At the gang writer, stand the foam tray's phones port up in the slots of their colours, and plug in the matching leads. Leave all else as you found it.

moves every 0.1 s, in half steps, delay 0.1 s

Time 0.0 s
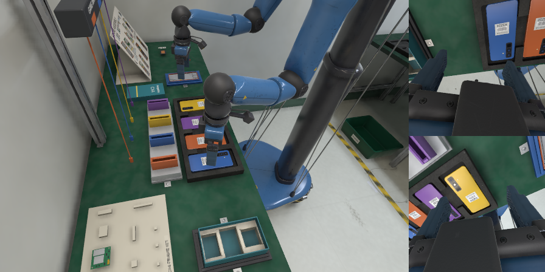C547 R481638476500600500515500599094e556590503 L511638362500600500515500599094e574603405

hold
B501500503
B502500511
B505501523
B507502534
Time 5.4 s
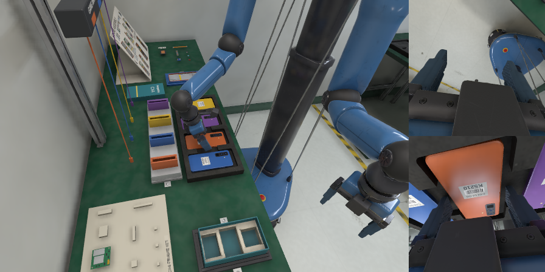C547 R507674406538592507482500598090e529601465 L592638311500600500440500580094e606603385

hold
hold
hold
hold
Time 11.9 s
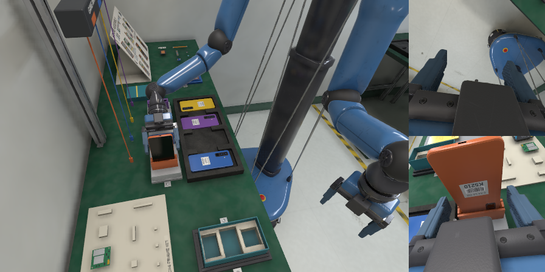C547 R469650371519539410402500480094e519599467 L592638310500600500440500580094e606603385

hold
hold
hold
R497490517502500499500
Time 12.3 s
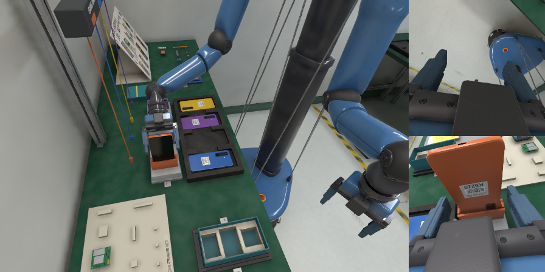C547 R469650371519539410402500480094e519599467 L592638310500600500440500580094e606603385

R495482534505502497490
R496482540510510493500
R501484538519518488489
R512492523527526482500
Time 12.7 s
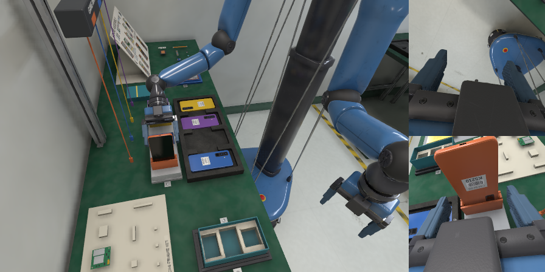C547 R468648377517542411401503483094e523600471 L592638310500600500440500580094e606603385

R527502509534532478500
R541508502536536478500
R549510500537538475500
R558510500538538474500
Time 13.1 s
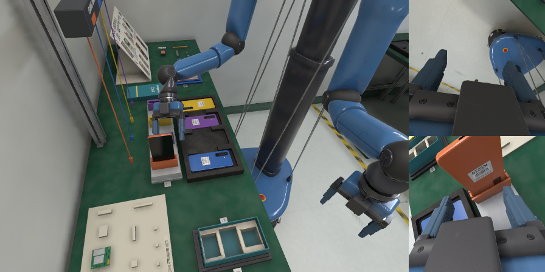C547 R475648380503564423403521513083e533603476 L592638310500600500440500580094e606603385

R565512501538538474500
R571514503537538475500
R572514502537536475500
R574518501538536474500
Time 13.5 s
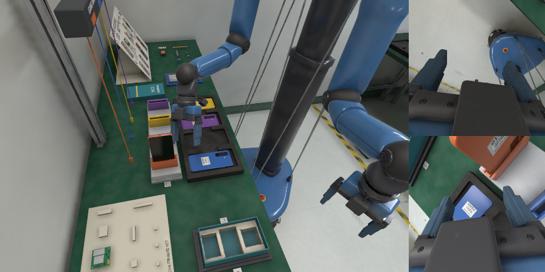C547 R490651380498583445417530548083e538604478 L592638311500600500440500580094e606603385

R571518498538538474500
R564520499538538474500
R558524500538536474500
R547526501537536475500
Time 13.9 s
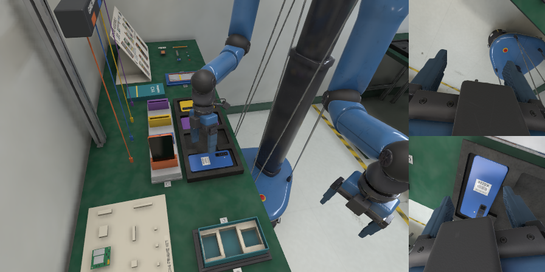C547 R505655380503596471441525577083e537603471 L592638310500600500440500580094e606603385

R537528502537536475500
R525530501537536475500
R511530499535534476500
R502524499527526482500
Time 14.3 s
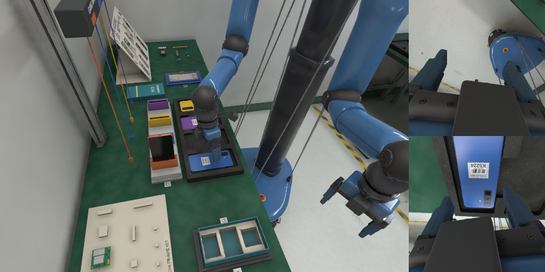C547 R512662380517598496469509595083e533599458 L592638311500600500440500580094e606603385

R497516499518516487500
R498506501508508494500
hold
R501500502
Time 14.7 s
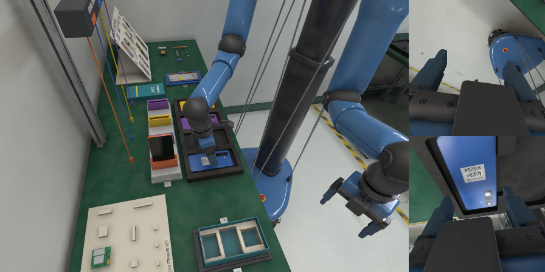C547 R512665380525597505480500598083e528595449 L592638310500600500440500580094e606603385

R500500500500500500500
hold
R500502500
R502508504504500494500
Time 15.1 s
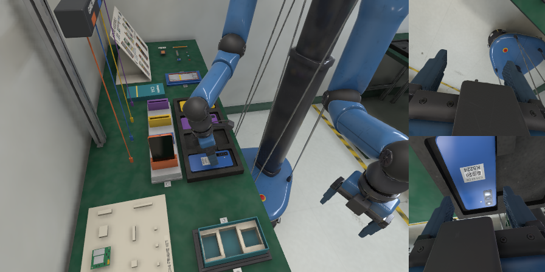C547 R512665380525597505480500598083e528595449 L592638311500600500440500580094e606603385

R506514508509500487500
R507516510510500484500
R505518511511500486500
R504518507506500490500
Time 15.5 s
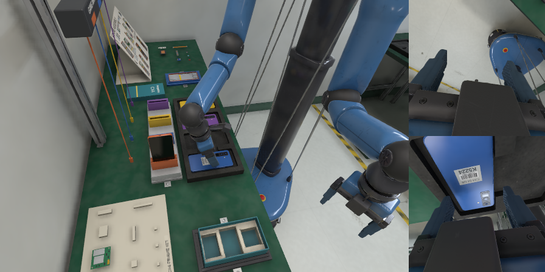C547 R513668382534593511480495598083e526593446 L592638311500600500440500580094e606603385

R502516504
R501514502
R500510504
R498506510
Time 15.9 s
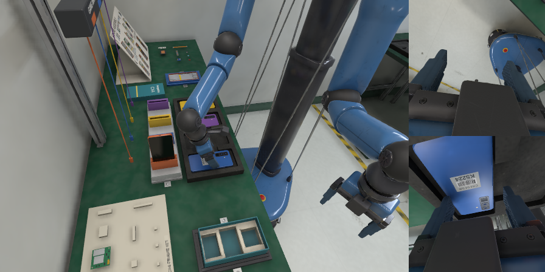C547 R513672383537592513479494598083e524591443 L592638310500600500440500580094e606603385

R496502515
R498496514
R500492504
R496496488495500498500
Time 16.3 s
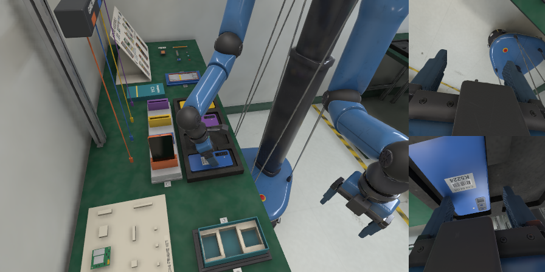C547 R513672385537592513479495598083e525593446 L592638310500600500440500580094e606603385

R494502479490500498500
R495502485493502499500
hold
hold
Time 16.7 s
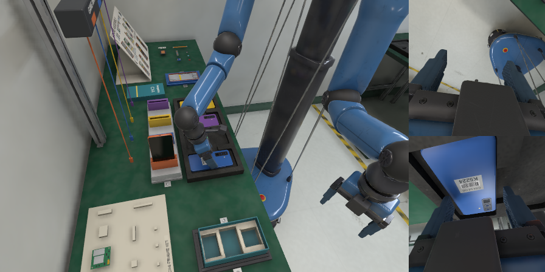C547 R512672382538592508480500598083e524592445 L592638310500600500440500580094e606603385

hold
R498498496
R496500493500498500500
R497506495
R499512498
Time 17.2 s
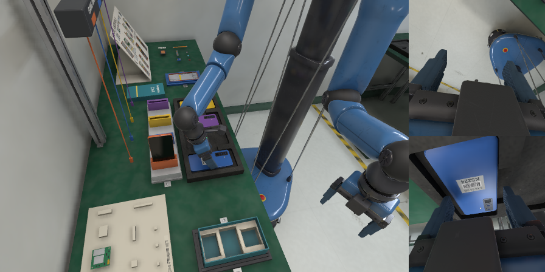C547 R512672381538592508480500598083e523591444 L592638311500600500440500580094e606603385

R500512500
R500510500
hold
hold
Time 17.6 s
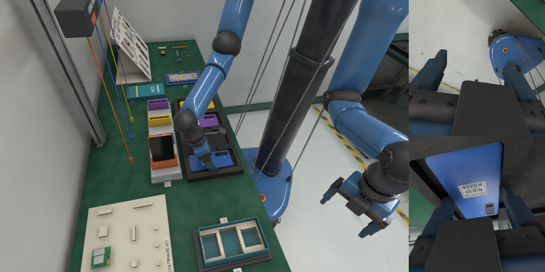C547 R511674381538592508479500598083e522590442 L592638310500600500440500580094e606603385

R500500500500500500488
hold
hold
hold
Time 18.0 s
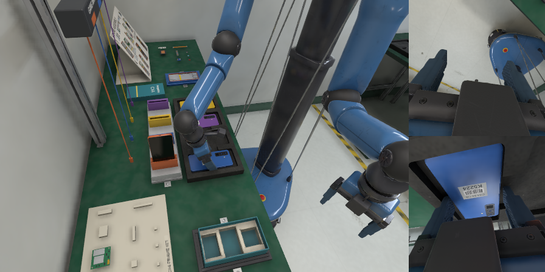C547 R511675381538592508479500598077e522590442 L592638310500600500440500580094e606603385

hold
hold
R501500502500500500490
R502500499500500500490
R502500499500500500490
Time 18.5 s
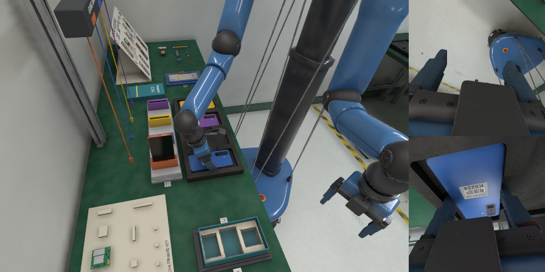C547 R511675381538592508479500598077e522590442 L592638310500600500440500580094e606603385

R501500497
hold
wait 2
R500492500
R500482500496498502500
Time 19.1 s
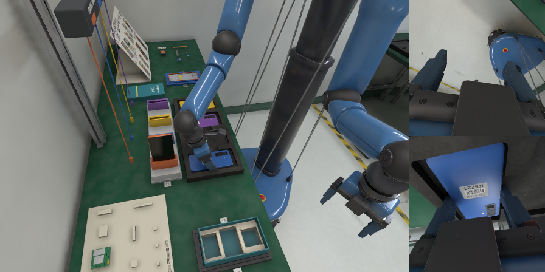C547 R512675380538592508479500598077e522590442 L592638311500600500440500580094e606603385

R499472503491492504500
R496462504485486510500
R490456507477480516500
R488456511471474519500
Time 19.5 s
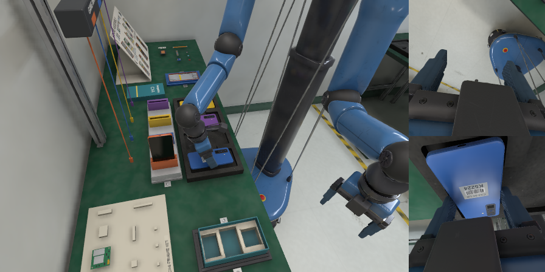C547 R511669380533594504474505596077e526594448 L592638310500600500440500580094e606603385

R482454513468472521500
R476450514466472522500
R472450516466472522500
R466450517466472522500
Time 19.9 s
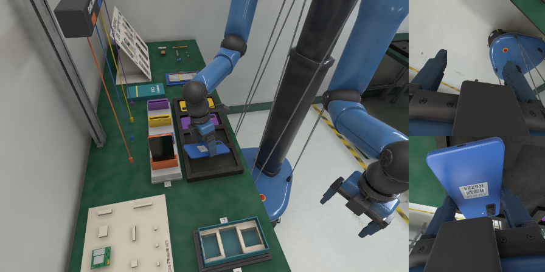C547 R507658383519597486452522585077e532600463 L592638311500600500440500580094e606603385

R461450520466472522500
R457452522466472522500
R455454522466472522500
R454454523467472523500
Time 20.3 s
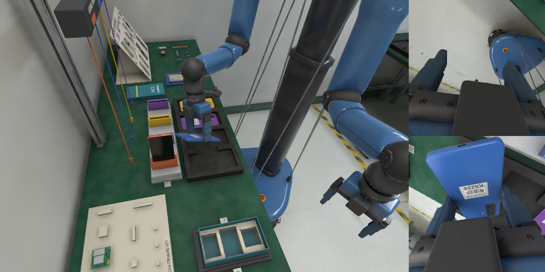C547 R499647388509593463431532565077e537603475 L592638310500600500440500580094e606603385

R451458522467472523500
R450462521466472522500
R449468519466472522500
R447474520467472523500
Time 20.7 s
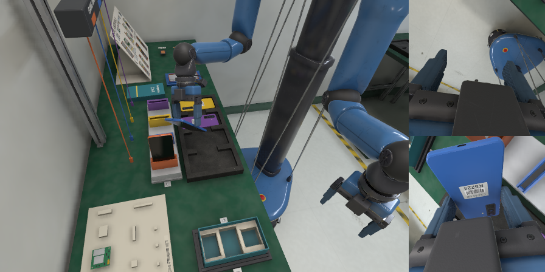C547 R488638393504581442414533539077e541604483 L592638311500600500440500580094e606603385

R448480517467472523500
R449486514466470522500
R450494512466470522500
R453502508467472523500
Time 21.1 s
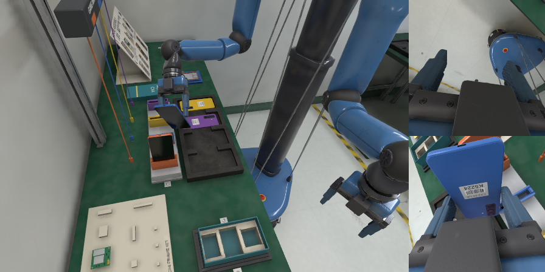C547 R476634397507564424403523510077e540604483 L592638311500600500440500580094e606603385

R455512505469474522500
R459516503470476520500
R469514500475480517500
R479512499484486513500
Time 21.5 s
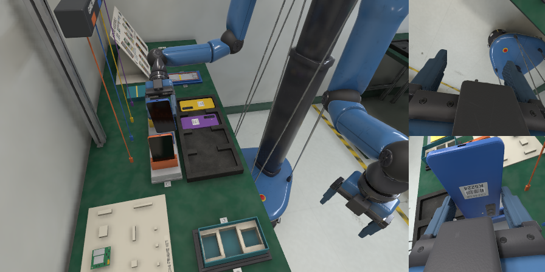C547 R466636398516545412401507486077e531603480 L592638310500600500440500580094e606603385

R491506500492494506500
hold
R503498501
hold
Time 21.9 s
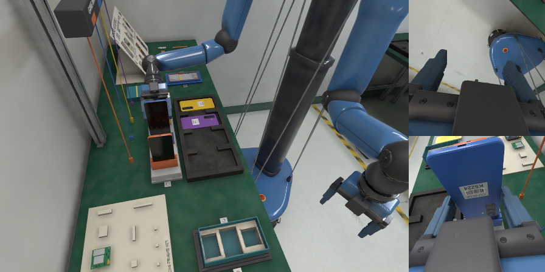C547 R463638398519539410402500480077e526602479 L592638310500600500440500580094e606603385

hold
hold
R500504500
R500510500500498500500
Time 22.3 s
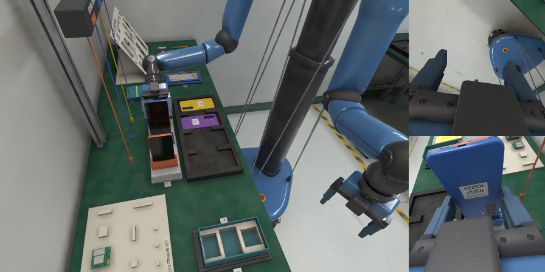C547 R463638398518539410402500480077e526602479 L592638310500600500440500580094e606603385

R500512500
R501516502
R501524502
R500530500
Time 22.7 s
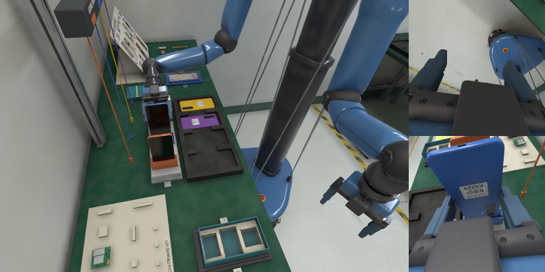C547 R463642398519539410402500479077e525602478 L592638310500600500440500580094e606603385

R500534500
R501534502
R501526502
R500514500
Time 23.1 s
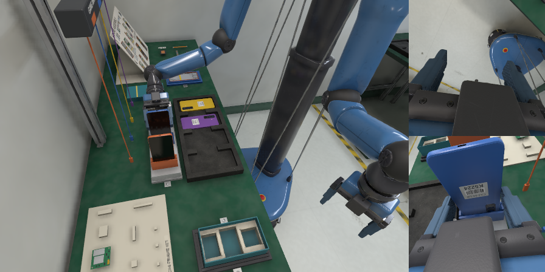C547 R463649398519539410402500479077e523601478 L592638310500600500440500580094e606603385

R500506500
hold
R501500502500500500500
hold
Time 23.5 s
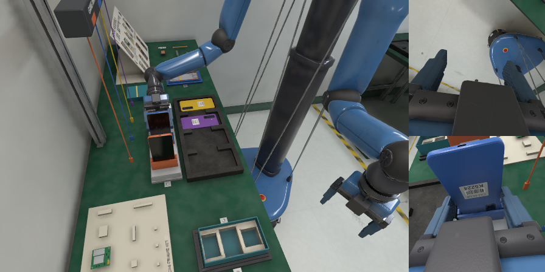C547 R463650398519539410402500479077e523601477 L592638311500600500440500580094e606603385

R500502500500500500518
hold
hold
hold
hold
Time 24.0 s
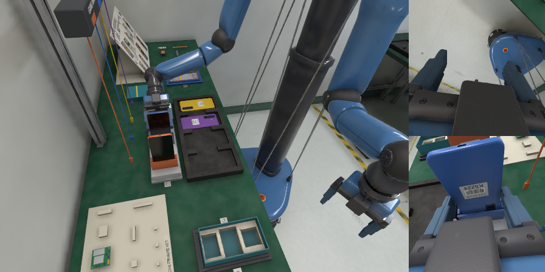C547 R463650398519539410402500479082e523601477 L592638311500600500440500580094e606603385

hold
hold
hold
hold
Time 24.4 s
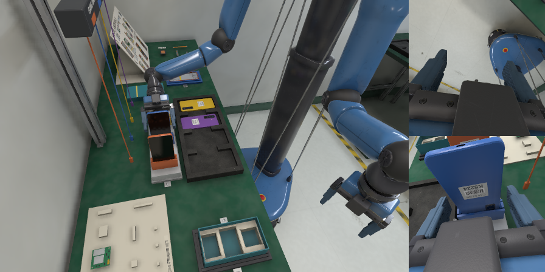C547 R463651398519539410402500479094e523601477 L592638310500600500440500580094e606603385

hold
R497490517
R494482532502504499492
R491480540507514496500
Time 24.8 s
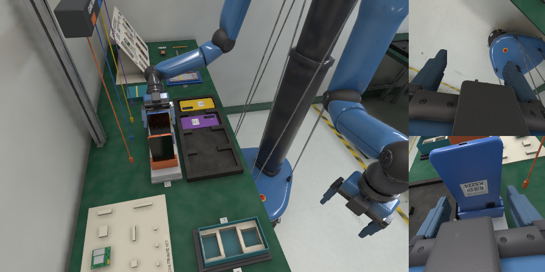C547 R463649400519539410402500480094e523601478 L592638310500600500440500580094e606603385

R493482544512522492489
R499492538519532488500
R506502530521540485500
R513508531523544484500
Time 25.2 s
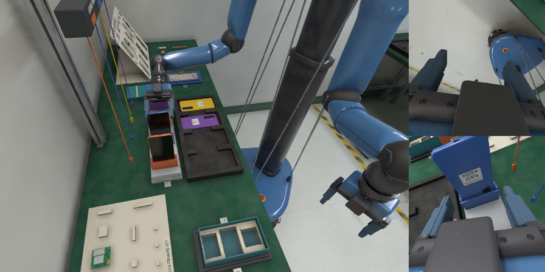C547 R462647409504549413400508500083e533603482 L592638311500600500440500580094e606603385

R518512540524546486500
R524512548524546486500
R530514554525546483500
R534516559525546483500
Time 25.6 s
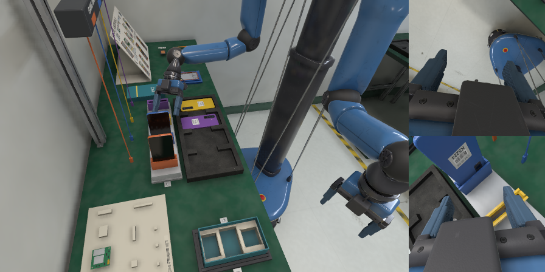C547 R467649419482565426408516537083e550604488 L592638310500600500440500580094e606603385

R537516564525546483500
R540516565525546483500
R540518567526546485500
R542520571526546485500
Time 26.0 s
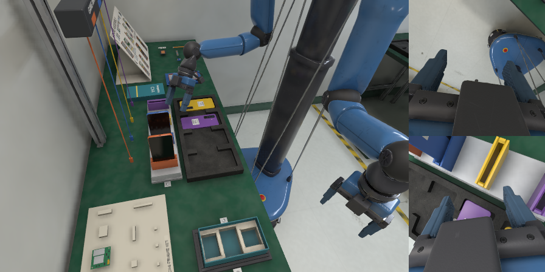C547 R475653433469580449430516569083e565601495 L592638311500600500440500580094e606603385

R545520571525546483500
R547520571523546484500
R547522571523544484500
R548528572520538486500
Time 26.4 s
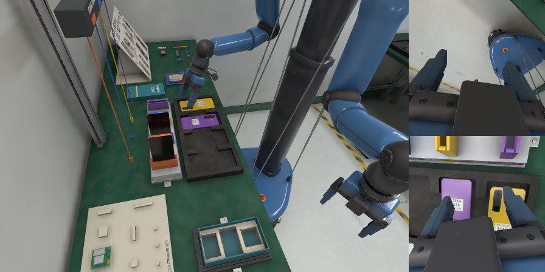C547 R485657449466591477460508591083e573598502 L592638311500600500440500580094e606603385

R548532570517528489500
R541530555511516495500
R528524538505508497500
R514514520
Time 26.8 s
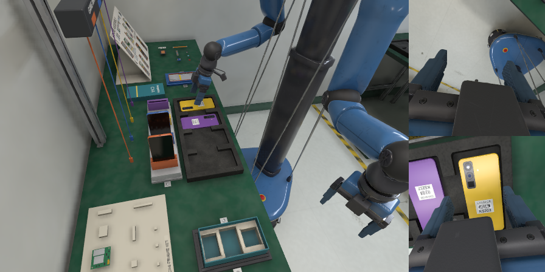C547 R495664462469595493478500598083e579594507 L592638311500600500440500580094e606603385

hold
hold
hold
R500500500
